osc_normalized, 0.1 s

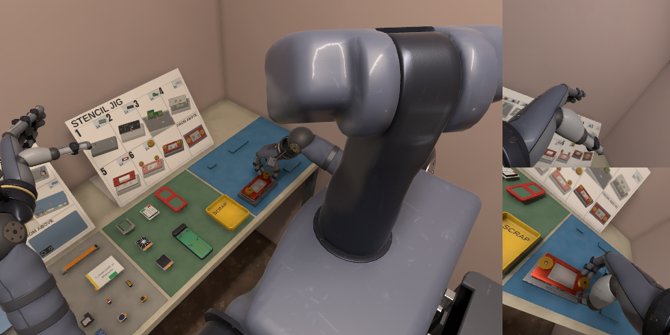R 447 -392 47, 0 -1 -100, 100 -6 0, 34, tips 15 23 124, 24 72 125, 7 71 126, -10 41 61, -22 41 55. L 586 75 441, 18 -98 -9, -95 -15 -29, 96, tips 15 12 123, 21 -106 124, 4 -106 125, -13 -107 122, -28 -104 102. Base. Camera -1 224 824, 46 -55 -70, -77 -64 0

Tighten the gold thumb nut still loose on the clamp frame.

[0.004, -0.001, 0.005, 0.005, 0.008, 0.324, 0.29, 0.000, 0.000, 0.000, 0.000, 0.000, 0.000, 0.000, 0.000, 0.000, 0.000, 0.000, 0.009, -0.002, -0.007, 0.003, 0.000, 0.000, 0.000, 0.000, 0.000, 0.000, -1.00, 0.000, 0.000, 0.000, 0.000, 0.000, 0.000, 0.000, 0.000, 0.000, 0.000, 0.000, 0.000, 0.000, 0.000, 0.000, 0.000, 0.000, 0.000]
